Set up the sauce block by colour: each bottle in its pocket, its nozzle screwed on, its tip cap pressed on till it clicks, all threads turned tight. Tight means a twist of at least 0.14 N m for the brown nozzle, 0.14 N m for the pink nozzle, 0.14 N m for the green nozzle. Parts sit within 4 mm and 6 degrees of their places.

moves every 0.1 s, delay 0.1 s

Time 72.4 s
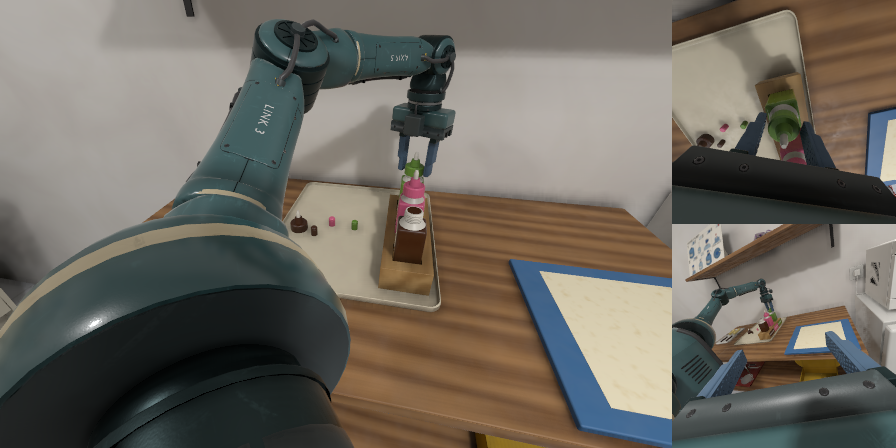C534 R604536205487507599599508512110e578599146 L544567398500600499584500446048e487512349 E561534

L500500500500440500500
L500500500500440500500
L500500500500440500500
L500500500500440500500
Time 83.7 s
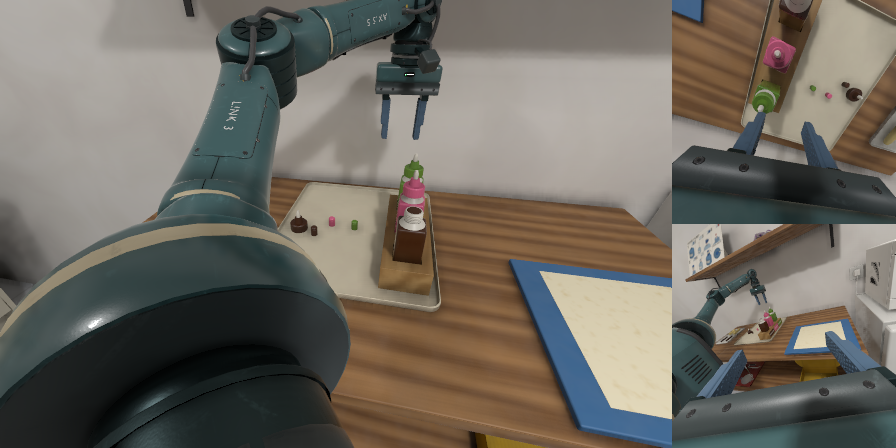C534 R604536205487507599599508512110e578599146 L531547397500600501400500500051e476512350 E561534

L455500497500454500500e460509497
L455500496500454500500e461505493
L455500496500453500500e463502490
L455500496499453500500e465500488
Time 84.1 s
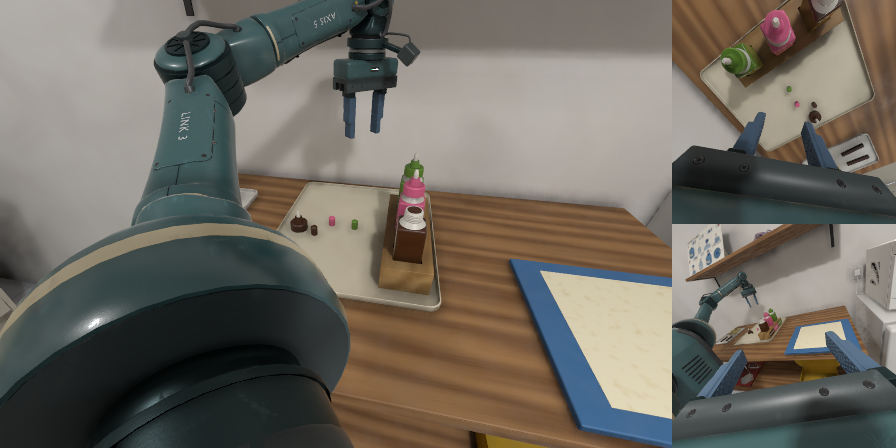C534 R604536205487507599599508512110e578599146 L512546396500600501421500439051e459515348 E561534

L455500497499454500500e467497485
L455504497500455500500e467497483
L456511497500455501500e467505484
L460524497500460501500e469512486
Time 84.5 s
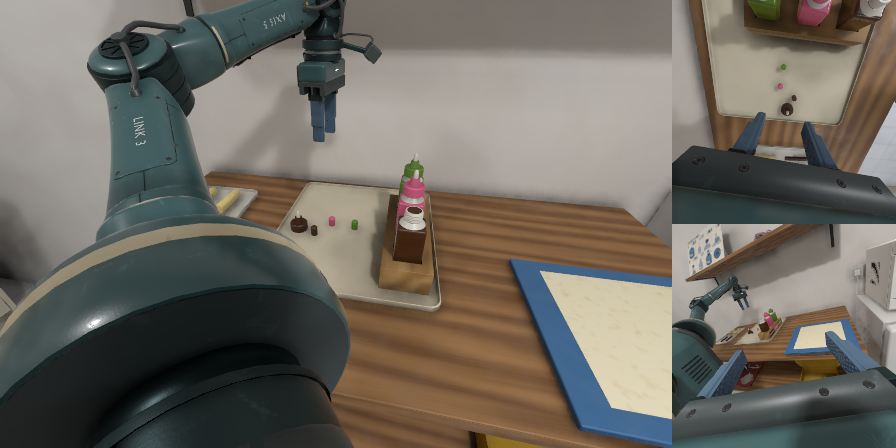C534 R604536205487507599599508512110e578599146 L493547394500600500476500403051e445515342 E561534

L469540498500469501500e474506485
L479552498500479501500e480501485
L489557499500489501500e488502492
L496556500500496500500
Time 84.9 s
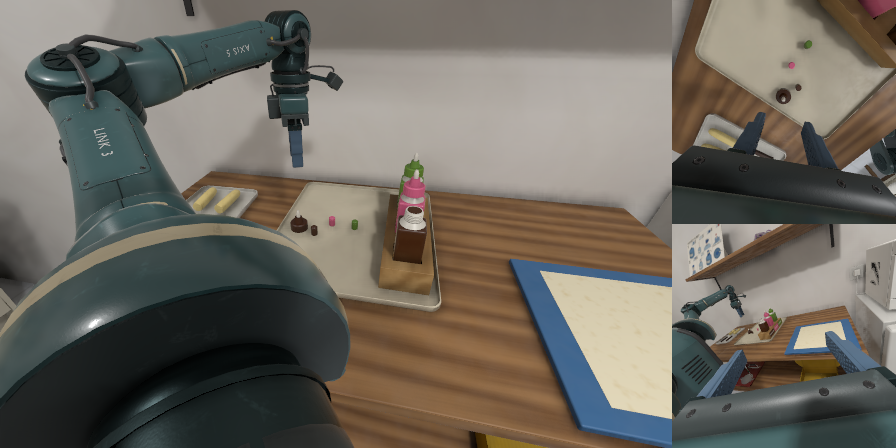C534 R604536205487507599599508512110e578599146 L480562393500600500522500403051e433517336 E561534

L499549500
L499537499
L500524500
L500514500
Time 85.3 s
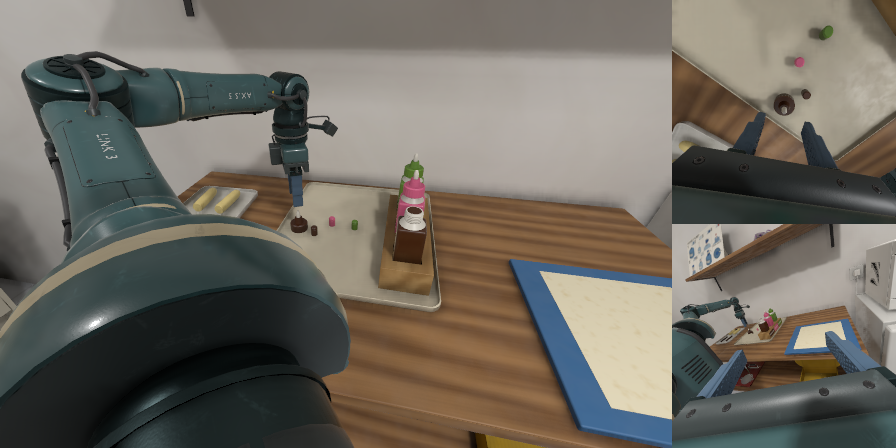C534 R604536205487507599599508512110e578599146 L479582393500600500526500403051e432520336 E561534

L500507500
L500503500
hold
hold
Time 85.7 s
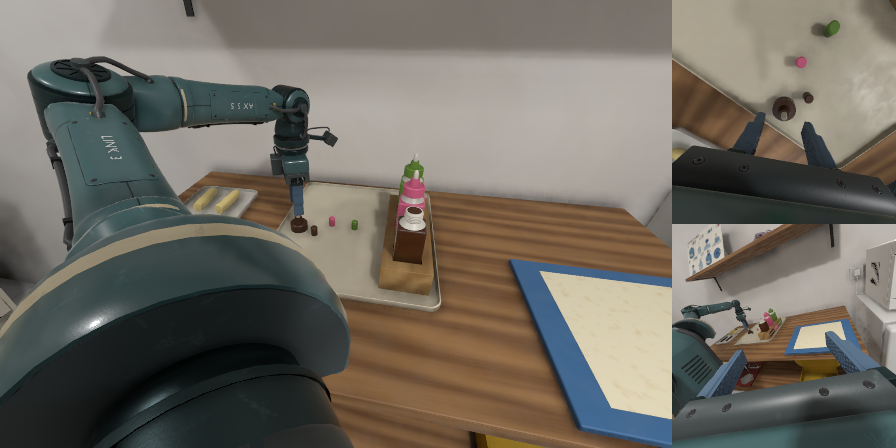C534 R604536205487507599599508512110e578599146 L479586393500600500526500403051e432521336 E561534

hold
L500507500
L500515500
L500524500
L500527500
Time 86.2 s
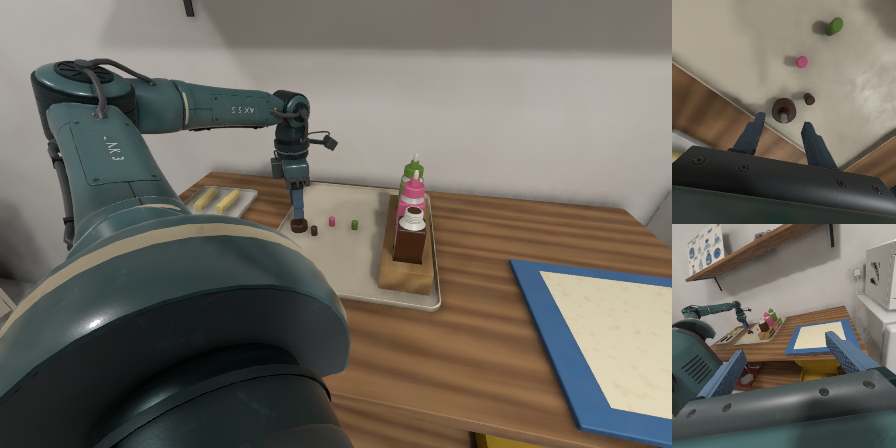C534 R604536205487507599599508512110e578599146 L479589393500600500526500403051e432521337 E561534

L500524500
L500518500
L500509500
hold
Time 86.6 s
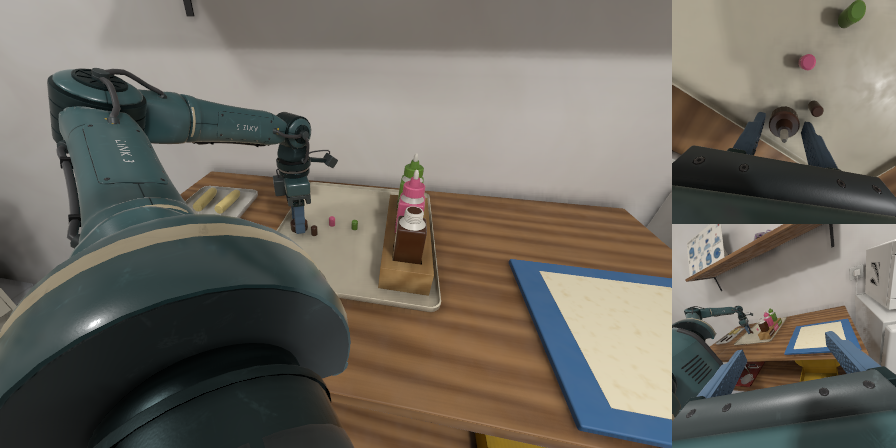C534 R604536205487507599599508512110e578599146 L479599393500600500526500403051e433523338 E561534

hold
L500500500500500500496
hold
L500500500500500500496
L500500500500500500496
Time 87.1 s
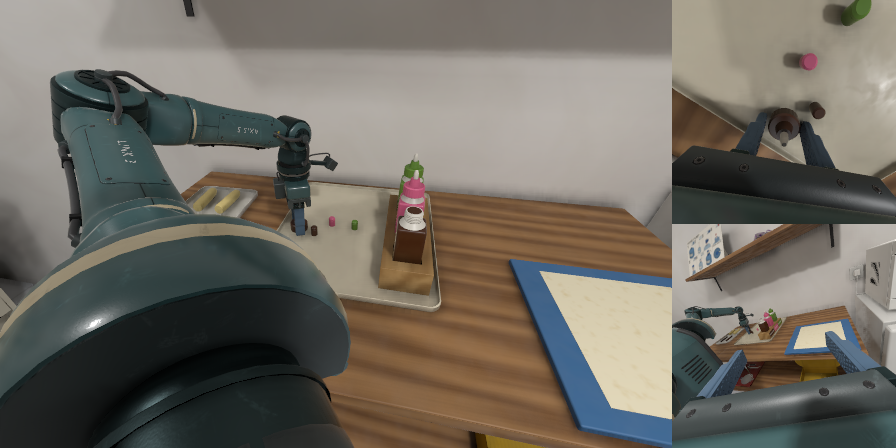C534 R604536205487507599599508512110e578599146 L479600393500600500526500403047e433523338 E561534

hold
L500500500500500500496
hold
L500500500500500500496
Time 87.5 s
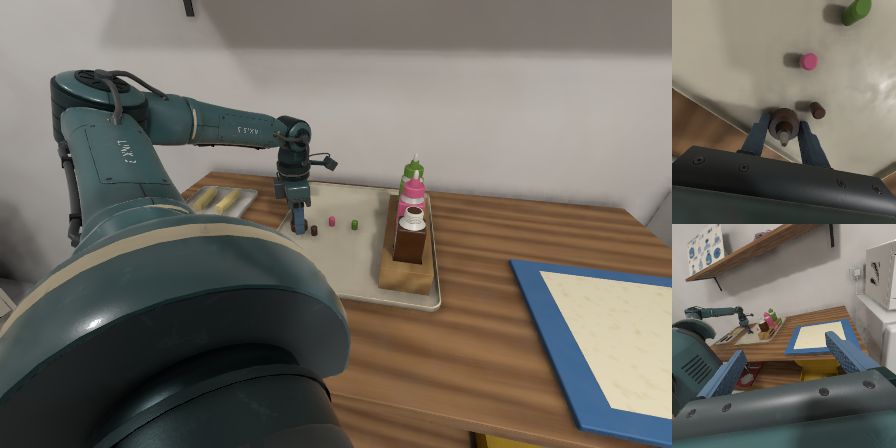C534 R604536205487507599599508512110e578599146 L479600393500600500526500403039e433523338 E561534

hold
hold
L500498500500500500506
L501490500
L503479499500497500500
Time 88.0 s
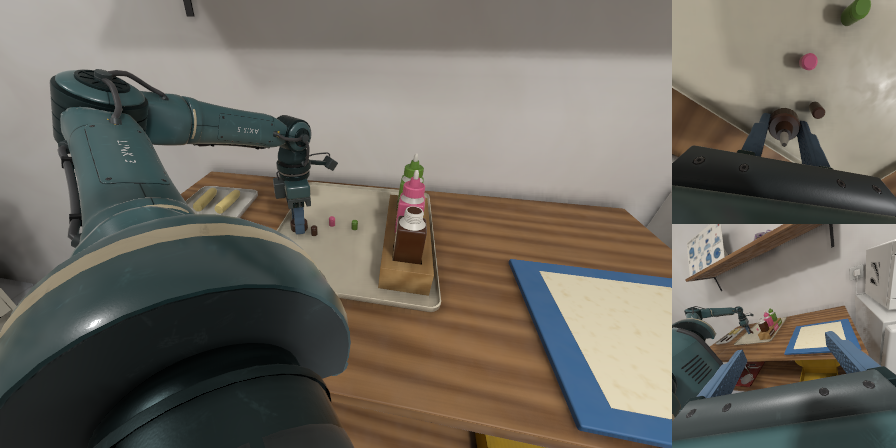C534 R604536205487507599599508512110e578599146 L479599393500600500526500403039e433523338 E561534

L508467494500490500500
L515460489500481500500
L525461482500469500500e502494499
L533466477499460500500e505498503
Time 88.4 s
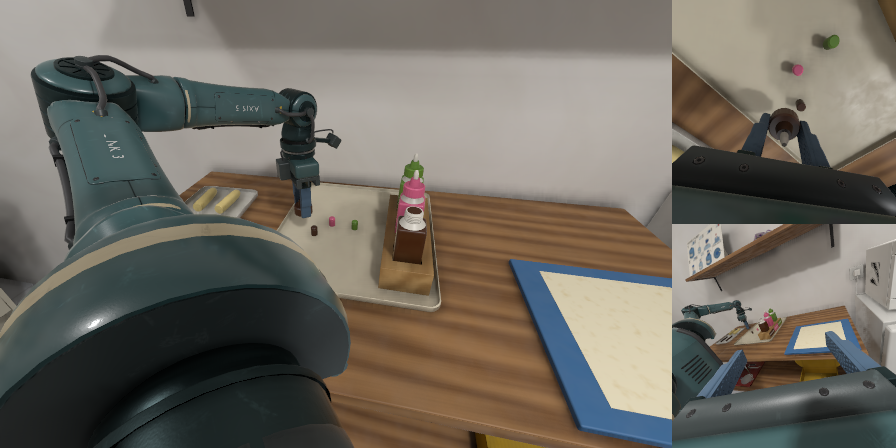C534 R604536205487507599599508512110e578599146 L484585390500600500544500410039e433520337 E561534

L538470474499455500500
L538472474500453500500
L538473474500453499500
L538472474500453499500e517493508
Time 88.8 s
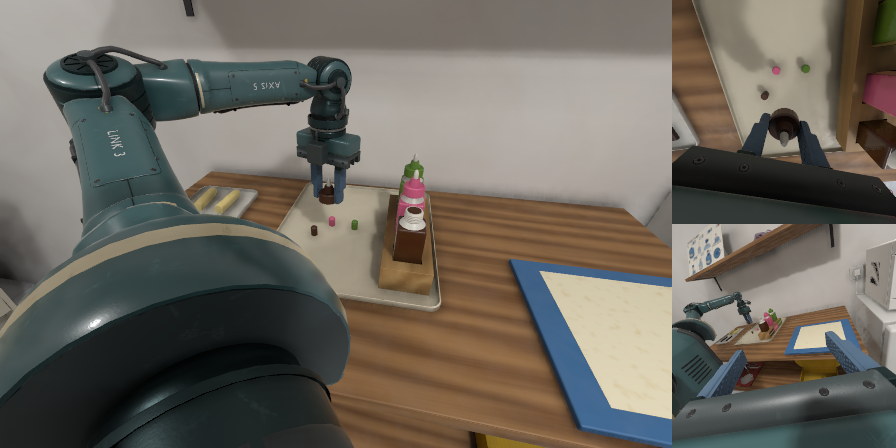C534 R604536205487507599599508512110e578599146 L499572379499600500589501455039e436519339 E561534

L538472474499452499500e521483506
L538472474500452500500e524470500
L538471474500453499500
L539471474500453499500
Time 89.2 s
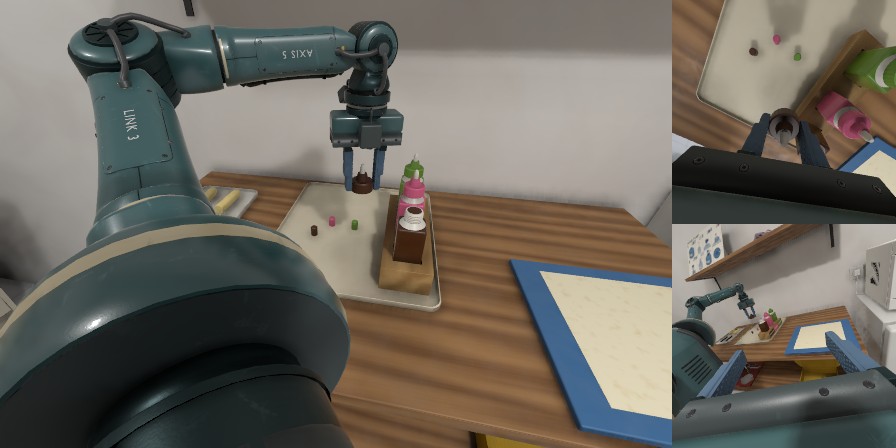C534 R604536205487507599599508512110e578599146 L515561369499600500598501521039e444512341 E561534

L539471474500453499500
L537473475500455499500
L531484479500462499500
L523498485500471499500e519486493
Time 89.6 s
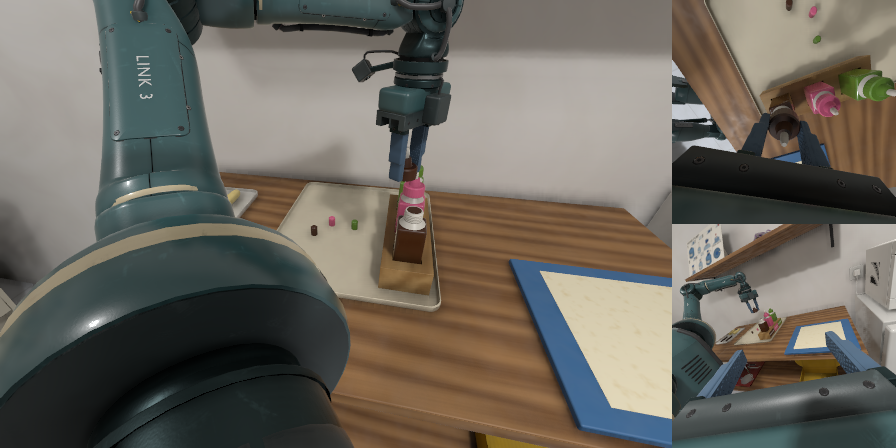C534 R604536205487507599599508512110e578599146 L531550358500600500565500576039e458494335 E561534

L512508492500484499500e507501503
L504510498e500507507
L500508500e498506506
L500505500
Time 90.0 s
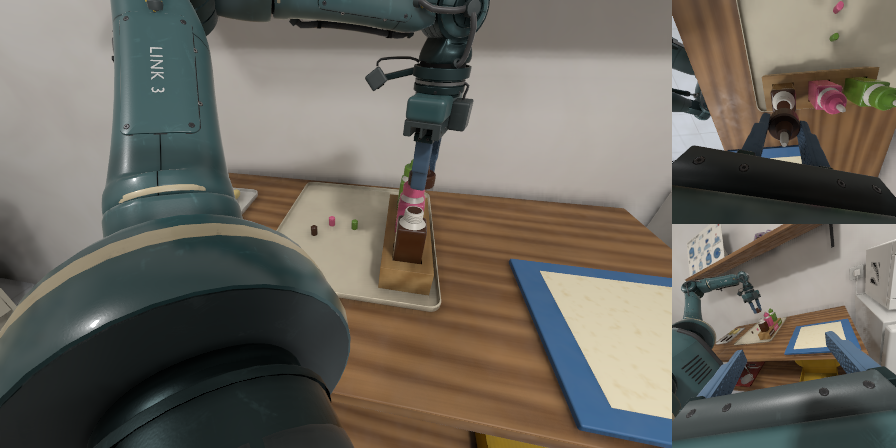C534 R604536205487507599599508512110e578599146 L535553355500600500549500587039e463492334 E561534

L500502500500500500500
hold
hold
L499503501500495500500
L499507501500489500500
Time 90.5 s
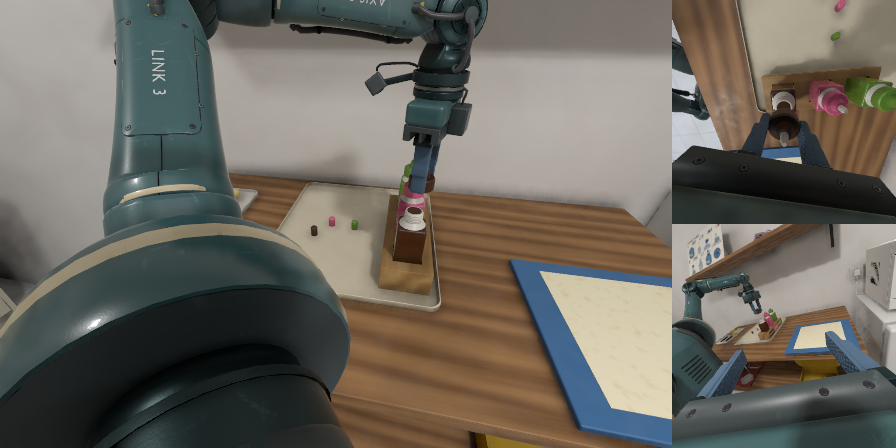C534 R604536205487507599599508512110e578599146 L535554355500600500549500587039e463493335 E561534

L499511500500485500500
L498513500500484500500
L499514500500487500500
L499515500500491500500
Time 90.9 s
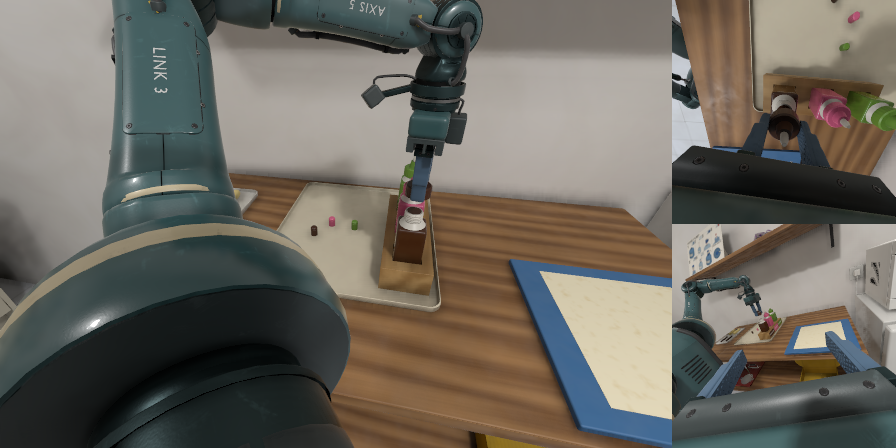C534 R604536205487507599599508512110e578599146 L535558355500600500532500595039e463492335 E561534

L500514500500495500500
L500513500
L500513500
L500513500
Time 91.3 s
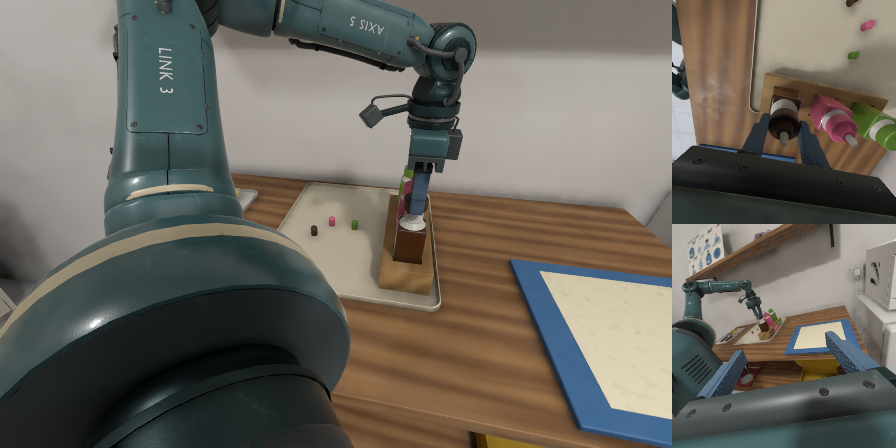C534 R604536205487507599599508512110e578599146 L534564355500600500523500597039e464492335 E561534

L500508500
L500503500
hold
hold
L499502500500524500500
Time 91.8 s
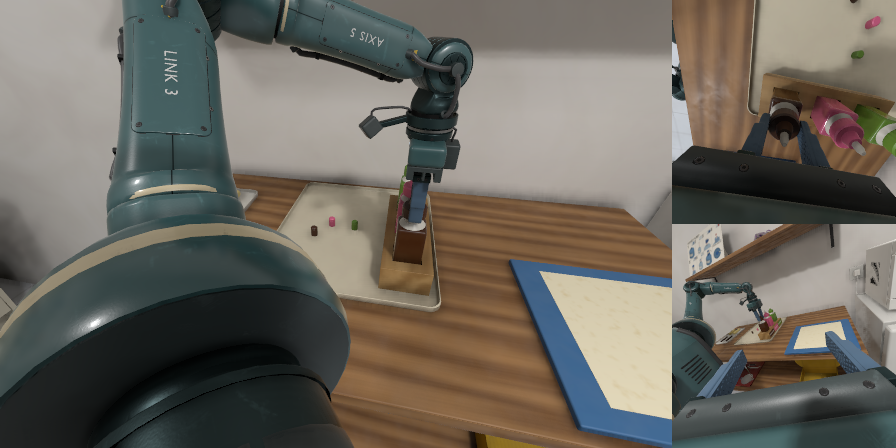C534 R604536205487507599599508512110e578599146 L535567355500600500523500597039e464493336 E561534

L499502500500547500500
L499502500500559500500e492522515
L499502500500560500500
L500502500500560500500
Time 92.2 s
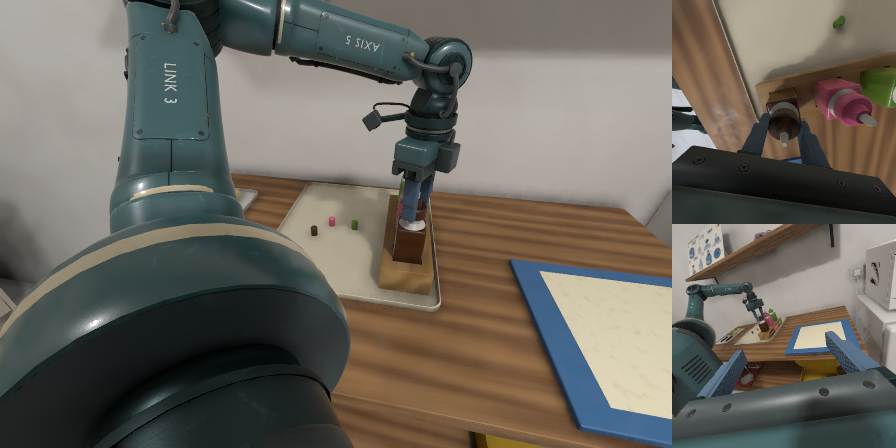C534 R604536205487507599599508512110e578599146 L534567355500600500569500572039e462498340 E561534

L500502500500560500500
L499502501500561500500
L499502501500561500500
L500502501500560500500e497516508
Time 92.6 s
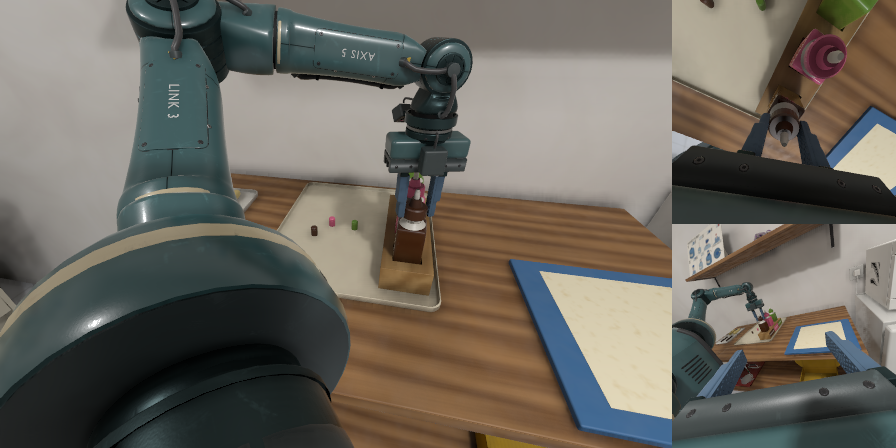C534 R604536205487507599599508512110e578599146 L534567355500600499600500495039e460505344 E561534

L500502501501560500500
L500502501500560500500
L500502501500561500500
L500502501500561500500
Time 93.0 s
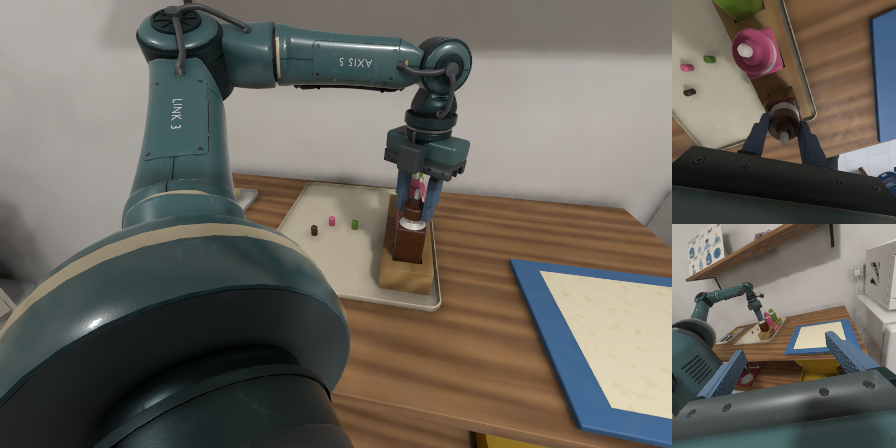C534 R604536205487507599599508512110e578599146 L534566355499600500562500421039e460510346 E561534

L500502501500560500500e498514506
L500502501500560500500
L500502501500560500500
L500502500500561500500
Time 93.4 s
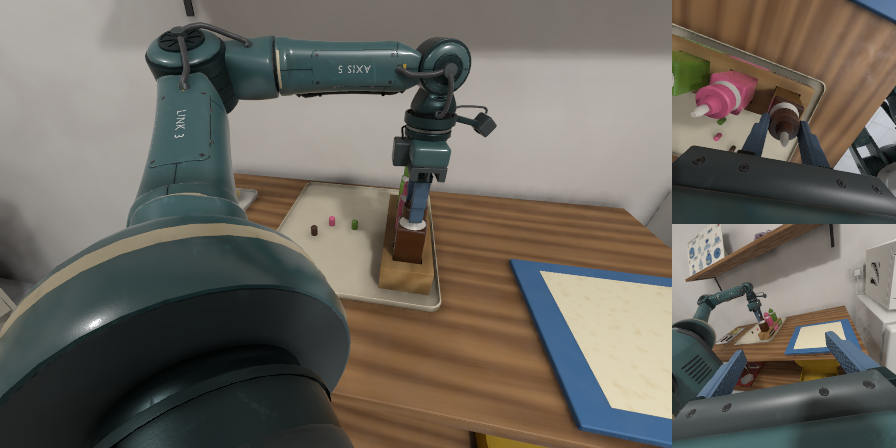C534 R604536205487507599599508512110e578599146 L534567355499600500481500402039e459514348 E561534

L501502500500561500500
L501502500500560500500
L501502500500560500500
L500502500500561500500
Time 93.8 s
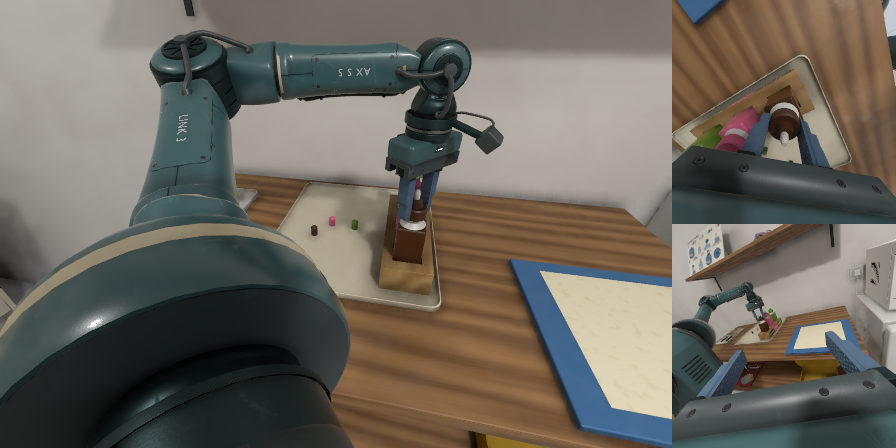C534 R604536205487507599599508512110e578599146 L534567355500600501413500450039e460516349 E561534

L500502500500561500500e498509503
L500502499500560500500
L500502499499560500500
L500502499499561500500
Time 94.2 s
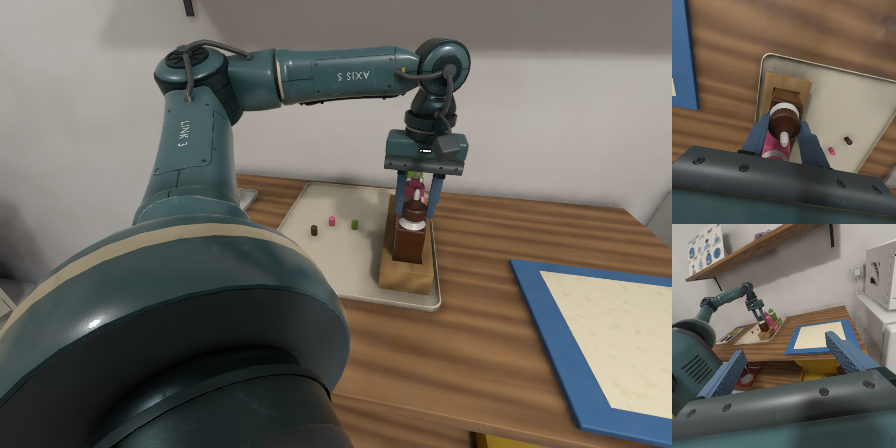C534 R604536205487507599599508512110e578599146 L534567355500600501406500533039e459519350 E561534

L500502499500557500500
L500502499500537500500
hold
hold
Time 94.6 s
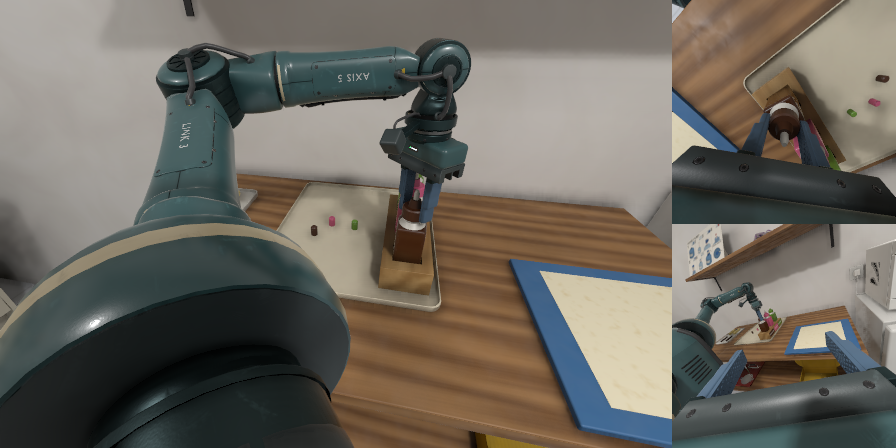C534 R604536205487507599599508512110e578599146 L535567355500600501452500588039e460519350 E561534

hold
L499502500499501500510
hold
L500501500
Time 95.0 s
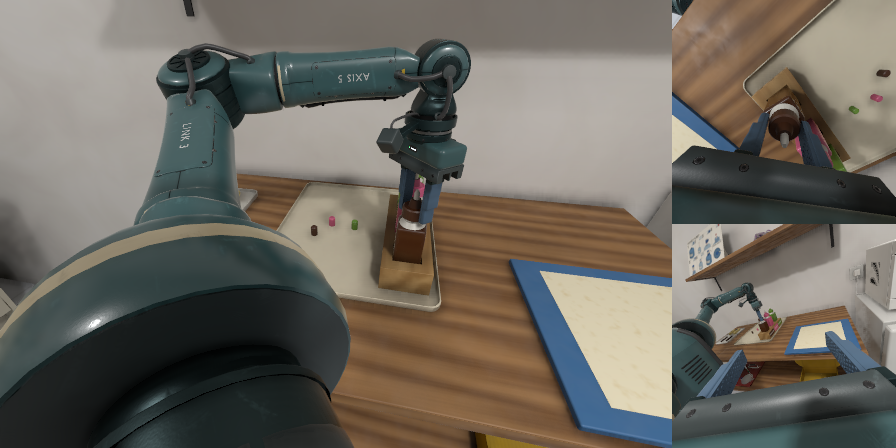C534 R604536205487507599599508512110e578599146 L534567355500600500454500589046e460519350 E561534

Le501503501
L500499500500487500500
L500500500500464500500
L500499500500448500500
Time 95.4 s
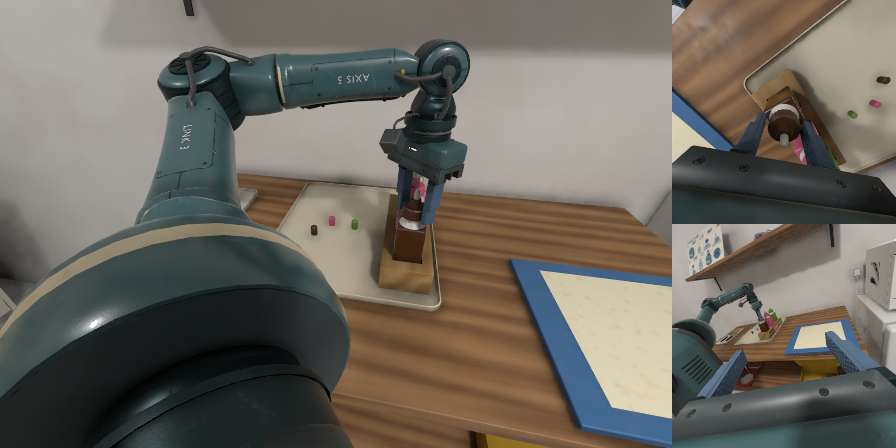C534 R604536205487507599599508512110e578599146 L534567355500600500443500582049e460520350 E561534

L500499500500442500500
L500499500500441500500e500497499
L500499500500441500500
L500500500500441500500
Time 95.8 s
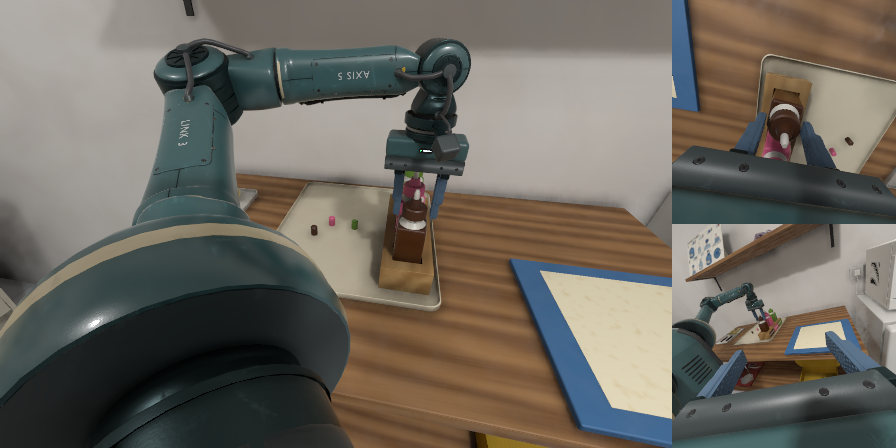C534 R604536205487507599599508512110e578599146 L534567355500600500401500513049e460518350 E561534

L500500500500441500500
L500500500500440500500e500496499
L500500500500440500500
L500500500500441500500
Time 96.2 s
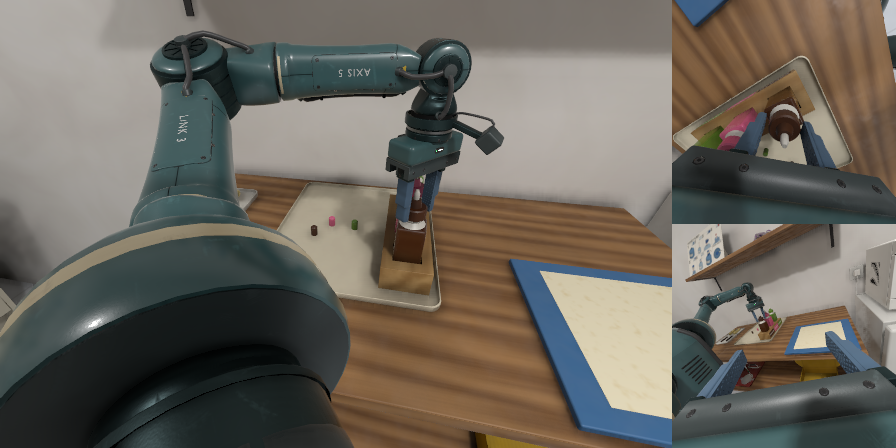C534 R604536205487507599599508512110e578599146 L534567355500600500425500434049e460516349 E561534

L500500500500441500500
L500500500500441500500
L499500500500441500500e500494497
L500500500500441500500
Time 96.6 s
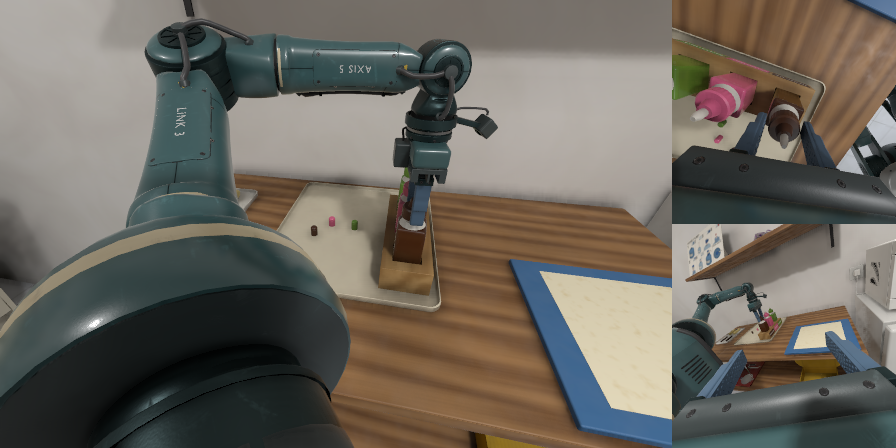C534 R604536205487507599599508512110e578599146 L534567355499600500500500400049e460513348 E561534

L500500500500441500500
L500500500500441500500e500492496
L500500499500441500500
L500500500500441500500
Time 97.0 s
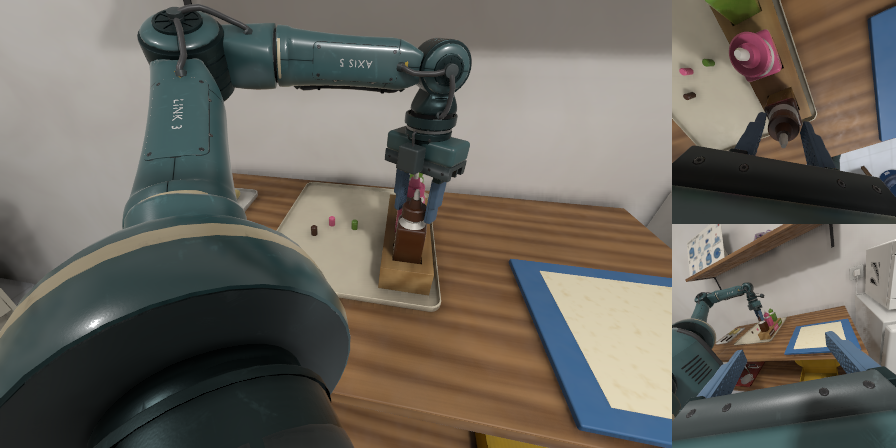C534 R604536205487507599599508512110e578599146 L534567355500600500575500434049e460509346 E561534

L500499500500441500500
L500500500500441500500
L500500500500441500500e502487493
L500500500500441500500
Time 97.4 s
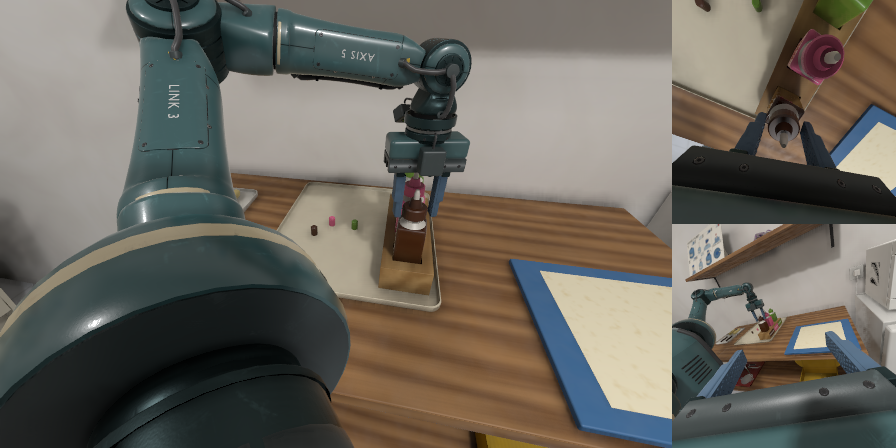C534 R604536205487507599599508512110e578599146 L534567355500600500599500513049e461504343 E561534

L500500500500441500500
L500500500500441500500
L500500500500441500500e506483488
L500499500500453500500
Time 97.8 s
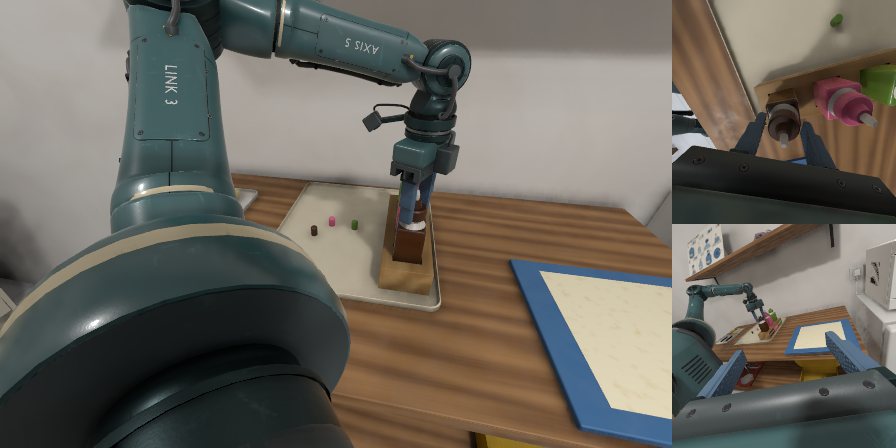C534 R604536205487507599599508512110e578599146 L534567355500600500555500583049e462497339 E561534

L500500500500476500500
L500500500
hold
hold
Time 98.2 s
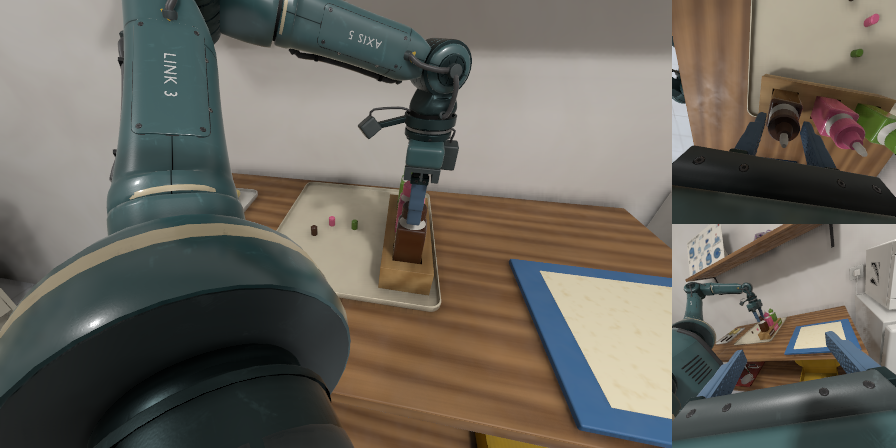C534 R604536205487507599599508512110e578599146 L534567355500600500526500597049e464494336 E561534

L500500500500500500487
hold
hold
hold
L500500500500513500500
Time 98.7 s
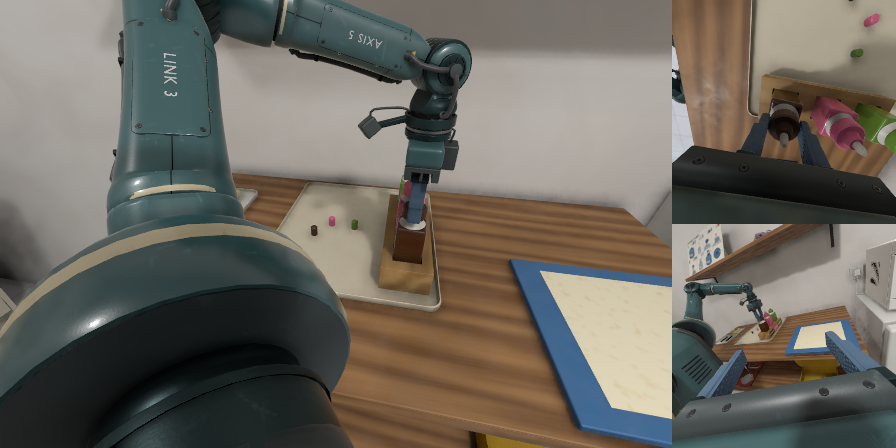C534 R604536205487507599599508512110e578599146 L534567355500600500526500597039e464494336 E561534

L500501500500536500496
L500501500500553500500
L500502500500558500500
L500502500500559500500e495520513
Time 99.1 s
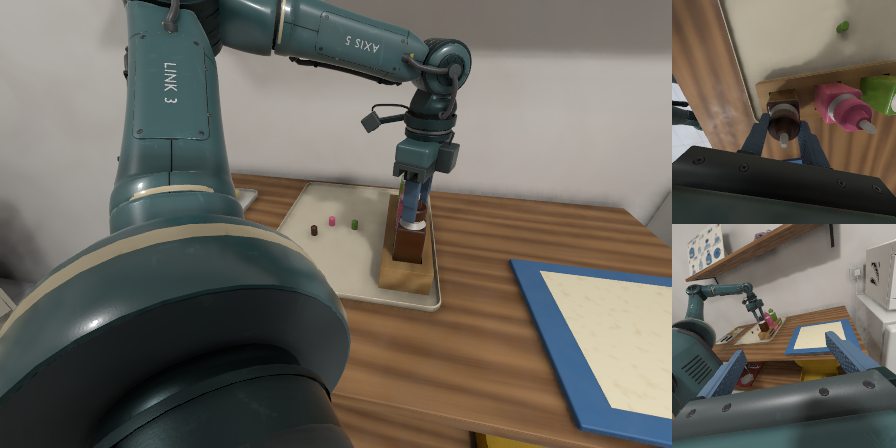C534 R604536205487507599599508512110e578599146 L534567355500600500564500577039e462498339 E561534

L500502500500559500500
L500502500500559500500
L500502500500559500500
L500502500500560500500
